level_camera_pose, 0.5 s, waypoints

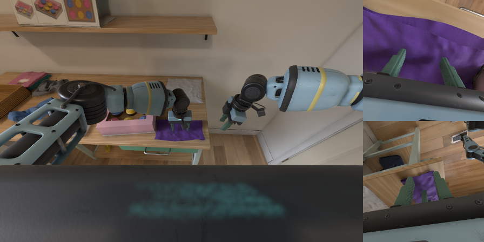R 194 449 335, -21 98 3, -9 1 -100, 40. L -6 550 378, 1 100 -1, -100 1 -1, 70. Base. Head 0 52. Camera 574, 0 79 62, 100 0 0
R549612334479598503491501400040 L498637344501600499400501499070 B500500500 E500500

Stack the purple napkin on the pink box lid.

R549612334480598503491501400040 L498639344 E496499
